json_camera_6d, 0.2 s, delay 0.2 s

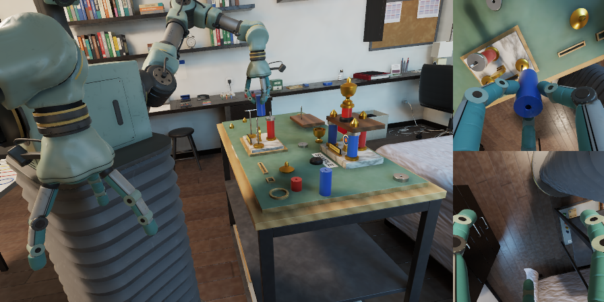R -190 110 399, 10 92 37, 64 -35 69, 142, tips 0 -82 147, 71 41 147, -71 41 147. L 133 -200 1051, 11 93 36, 20 34 -92, 28, tips 0 22 145, 19 -11 146, -19 -11 146. Base. Camera 463, -10 -92 -37
{"right": {"position": [-0.190, 0.110, 0.399], "rotation": [-0.766, -0.168, 0.621, 0.636, -0.345, 0.691], "gripper": 0.142, "thumb": [0.000, -0.082, 0.147], "index": [0.071, 0.041, 0.147], "middle": [-0.071, 0.041, 0.147]}, "left": {"position": [0.133, -0.200, 1.051], "rotation": [0.974, -0.171, 0.151, 0.202, 0.339, -0.919], "gripper": 0.028, "thumb": [0.000, 0.022, 0.145], "index": [0.019, -0.011, 0.146], "middle": [-0.019, -0.011, 0.146]}, "base": [0.000, 0.000, 0.000]}

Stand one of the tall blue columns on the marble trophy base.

{"right": {"position": [-0.190, 0.110, 0.399], "rotation": [-0.766, -0.168, 0.620, 0.635, -0.345, 0.691], "gripper": 0.142, "thumb": [0.000, -0.082, 0.147], "index": [0.071, 0.041, 0.147], "middle": [-0.071, 0.041, 0.147]}, "left": {"position": [0.119, -0.203, 1.078], "rotation": [0.974, -0.168, 0.151, 0.202, 0.344, -0.917], "gripper": 0.013, "thumb": [0.000, 0.009, 0.139], "index": [0.001, -0.001, 0.137], "middle": [0.000, 0.000, 0.136]}, "base": [0.000, 0.000, 0.000]}
